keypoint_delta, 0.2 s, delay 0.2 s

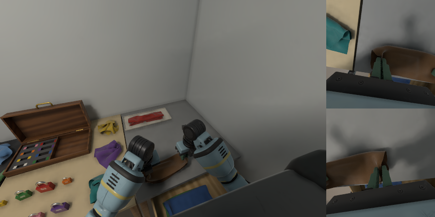R 109 579 348, -9 100 2, 91 8 40, 10. L -68 579 277, 4 100 9, 92 -7 39, 3. Base. Head -17 37. Camera 1457, 0 60 80, 100 0 0

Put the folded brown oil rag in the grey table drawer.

R523499467506501498499500494 L523499468506499498497500495 B500500500
